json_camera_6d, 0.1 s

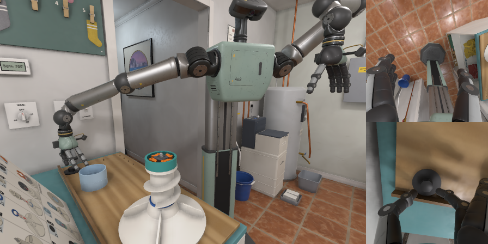R -561 209 857, 0 98 20, 88 9 -46, 38, tips 0 -30 144, 23 101 130, 0 26 145, -23 99 132. L 529 -123 640, 1 98 20, -96 7 -28, 126, tips 0 76 145, 23 -74 147, 0 -74 147, -23 -74 147. Base. Camera 425, -1 -98 -20
{"right": {"position": [-0.561, 0.209, 0.857], "rotation": [0.472, -0.181, 0.863, 0.882, 0.094, -0.462], "gripper": 0.038, "thumb": [0.000, -0.030, 0.144], "index": [0.023, 0.101, 0.130], "middle": [0.000, 0.026, 0.145], "ring": [-0.023, 0.099, 0.132]}, "left": {"position": [0.529, -0.123, 0.640], "rotation": [0.286, 0.192, -0.939, -0.958, 0.067, -0.278], "gripper": 0.126, "thumb": [0.000, 0.076, 0.145], "index": [0.023, -0.074, 0.147], "middle": [0.000, -0.074, 0.147], "ring": [-0.023, -0.074, 0.147]}, "base": [0.000, 0.000, 0.000]}

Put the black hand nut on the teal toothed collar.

{"right": {"position": [-0.559, 0.220, 0.865], "rotation": [0.437, -0.186, 0.880, 0.900, 0.086, -0.428], "gripper": 0.030, "thumb": [0.000, -0.024, 0.144], "index": [0.023, 0.101, 0.130], "middle": [0.000, 0.020, 0.145], "ring": [-0.023, 0.101, 0.131]}, "left": {"position": [0.529, -0.123, 0.640], "rotation": [0.286, 0.191, -0.939, -0.958, 0.066, -0.278], "gripper": 0.126, "thumb": [0.000, 0.076, 0.145], "index": [0.023, -0.074, 0.147], "middle": [0.000, -0.074, 0.147], "ring": [-0.023, -0.074, 0.147]}, "base": [0.000, 0.000, 0.000]}
